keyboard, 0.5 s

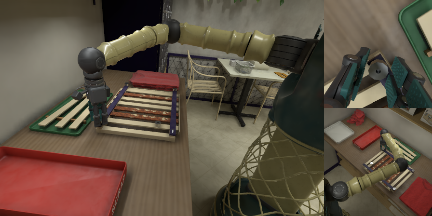R -221 391 576, 0 100 1, -59 -1 81, 36. Base. Camera 457, 4 49 87, 100 -8 0

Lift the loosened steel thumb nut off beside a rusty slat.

> e54
